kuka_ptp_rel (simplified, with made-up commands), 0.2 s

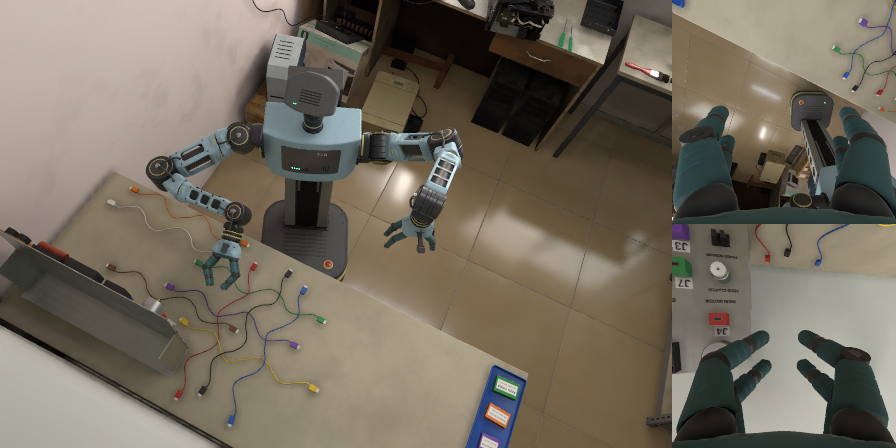R joints 64 66 -65 134 15 -82 -12, 554 -258 286, 91 -21 -35, 22 98 1, 29, tips 19 -23 131, 19 23 131, -19 23 131, -19 -23 131. L joints 153 40 -129 74 -50 110 -65, 455 299 461, 0 0 -100, 0 -100 0, 112, tips 19 66 131, 19 -66 131, -19 -66 131, -19 66 131. Torso joints 644. Base. Camera 1075 -6 1730, -46 6 -89, -3 100 8

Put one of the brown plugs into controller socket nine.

R: PTP_REL {A1 -3.09, A2 2.84, A3 0.17, A4 0.51, A5 -1.13, A6 -7.09, A7 6.89}
